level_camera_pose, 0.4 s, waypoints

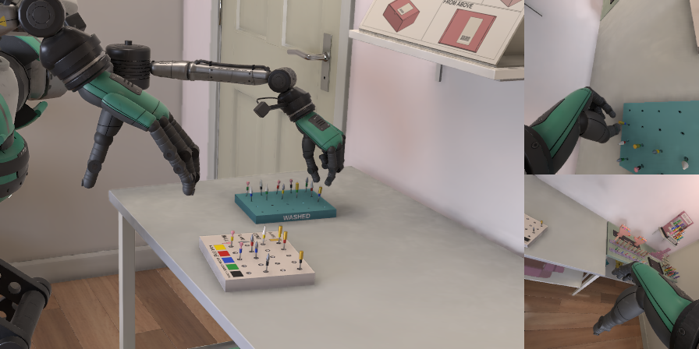R -134 320 996, 0 100 0, 100 0 7, 96, tips 15 -12 123, 21 106 124, 4 106 125, -13 107 122, -28 104 102. L 148 542 1742, 8 98 17, -81 -3 58, 5, tips 15 -32 125, 15 -61 125, 7 -44 74, -10 -40 66, -22 -39 59. Camera 614, 1 30 96, 100 -4 0
R466580499500600500600500507096t500500500i500500500m500500500r500500500l500500500 L537635686508598517419497558005t500500500i500500500m500500500r500500500l500500500

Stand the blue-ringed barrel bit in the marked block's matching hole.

L536643686507598518419495558005i500499500
